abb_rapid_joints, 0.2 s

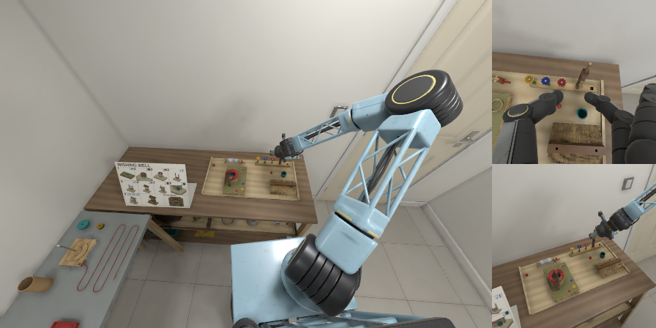R joints 49 52 48 124 48 -37 18, 741 -114 208, 59 -12 -80, -14 -99 5, 38, tips 0 -32 175, 30 122 159, 0 30 178, -30 124 157. Torso joints 649. Camera 17 195 996, 64 -7 -76, -10 -99 0
MoveAbsJ [48.7,51.5,48.5,124.2,48.5,-37.0,18.4], vmax, fine, tool0;
g_MoveTo 38.4;
Set_thumb [0.0,-31.8,175.4];
Set_index [30.3,122.4,159.1];
Set_middle [0.0,29.9,177.7];
Set_ring [-30.3,124.3,157.2];
Set_torso [649.3];

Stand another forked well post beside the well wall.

MoveAbsJ [48.4,51.8,47.8,122.2,51.2,-38.2,18.3], vmax, fine, tool0;
g_MoveTo 38.8;
Set_thumb [0.0,-32.8,175.3];
Set_index [30.3,125.9,155.7];
Set_middle [0.0,29.1,177.5];
Set_ring [-30.3,124.6,156.9];
